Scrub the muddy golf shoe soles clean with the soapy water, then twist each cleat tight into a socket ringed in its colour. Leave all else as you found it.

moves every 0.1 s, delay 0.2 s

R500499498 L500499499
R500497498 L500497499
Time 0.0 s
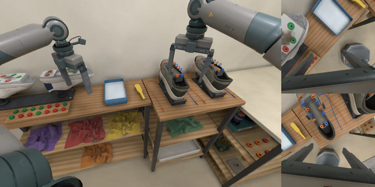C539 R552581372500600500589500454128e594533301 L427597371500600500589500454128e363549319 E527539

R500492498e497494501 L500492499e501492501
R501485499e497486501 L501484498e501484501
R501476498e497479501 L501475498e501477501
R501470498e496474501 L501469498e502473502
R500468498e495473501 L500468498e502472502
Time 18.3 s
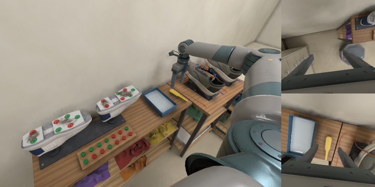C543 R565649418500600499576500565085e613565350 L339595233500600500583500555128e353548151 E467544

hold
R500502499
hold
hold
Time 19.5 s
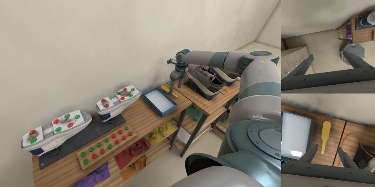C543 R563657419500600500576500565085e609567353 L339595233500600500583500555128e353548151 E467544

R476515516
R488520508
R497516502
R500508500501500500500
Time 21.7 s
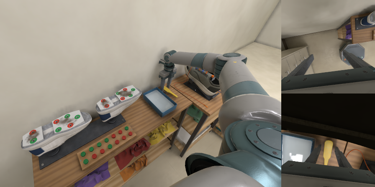C544 R549664429500600500578500563044e594572361 L339595233500600500583500555128e353548151 E467544

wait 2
R500491499
R500477499500501500500e502489500
R498461497e506483499
R496451493500502500500e508478499
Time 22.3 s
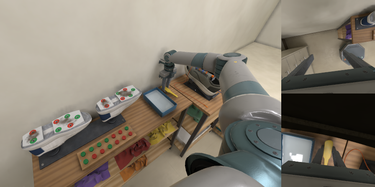C544 R549663429500600500578500563033e594572360 L339595233500600500583500555128e353548151 E467544

R487454481500502500500
R476464467500503500500
R466479453500504500500
R459491445499504500500
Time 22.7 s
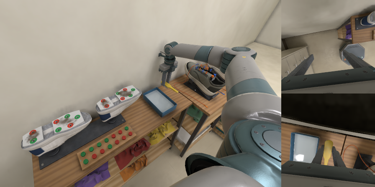C544 R545647424500600501580500560033e599564359 L339595233500600500583500555128e353548151 E467544

R461499446499504500500
R467506455499504501500
R477508469
R488506483e496501502
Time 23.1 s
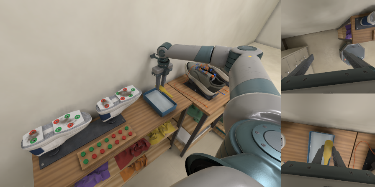C543 R532645407500600501582499557033e601564358 L339595233500600500583500555128e353548151 E467544

Re497497502
hold
hold
hold
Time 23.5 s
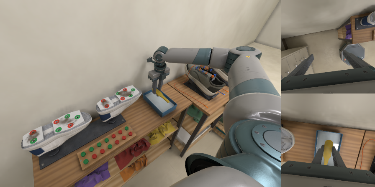C543 R529647403500600500583500556033e601564358 L339595233500600500583500555128e353548151 E467544

R500508500
R500518500
R500527500
R500529500
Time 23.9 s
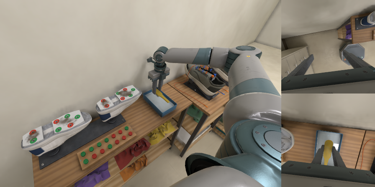C543 R529649403499600500583500556033e600565359 L339595233500600500583500555128e353548151 E467544

R499527501500499500500
R499523500
R495514497
R494507494
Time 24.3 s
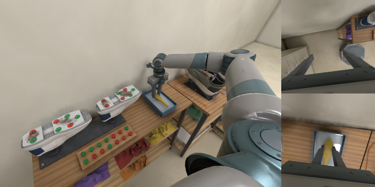C544 R528659403500600500583500556033e598569359 L339595233500600500583500555128e353548151 E467544

R502501500
R512499507
R510499506
R502497500
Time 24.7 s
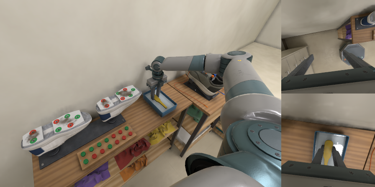C543 R529661403500600500583500556034e598569359 L339595233500600500583500555128e353548151 E467544

R496483496
R496466497
R497450498
R497441497e502479501
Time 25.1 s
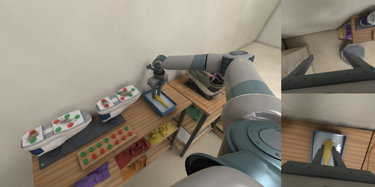C544 R529656403500600500583500556034e599568359 L339595233500600500583500555128e353548151 E467544

R495432494e500475502
R491427492e496473504
R484425488
R476430484
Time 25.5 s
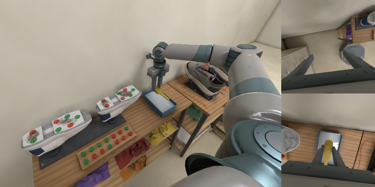C543 R527635402499600500583500556033e600560359 L339595233500600500583500555128e353548151 E467544

R461446477500499499500
R447465471
R436483466e452492520
R434494465e449496519
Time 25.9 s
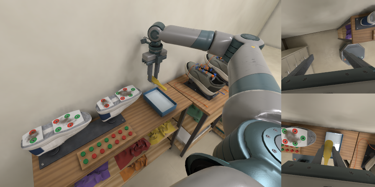C543 R515615396500600501582499557033e593554362 L339594233500600500583500555128e353548151 E467544

R444507470e455499515
R459518477499499501500
R478522487
R491520494
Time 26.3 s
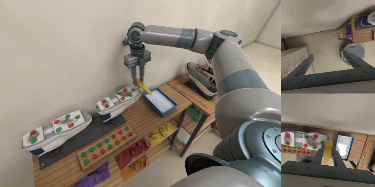C543 R497616386501600501582499557033e581553367 L339596233500600500583500555128e354548151 E467544

R499514498
hold
hold
hold
